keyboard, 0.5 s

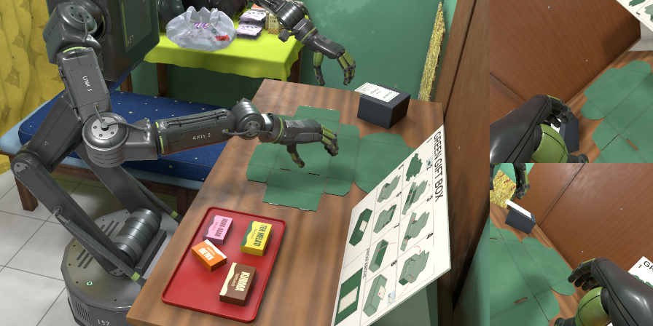R 178 708 1063, 41 90 13, 86 -43 29, 59, tips 15 10 125, 21 84 126, 4 84 125, -12 85 122, -27 87 109. L 268 674 1399, 24 96 -14, -86 28 43, 59, tips 15 -11 125, 21 -84 125, 4 -85 125, -12 -85 122, -27 -87 109. Base. Camera 1615, 1 57 82, 100 -2 0

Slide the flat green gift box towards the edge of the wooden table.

R> d62 f32 s14 q7 j2 L> d69 f61 w1 k3 e4 l6
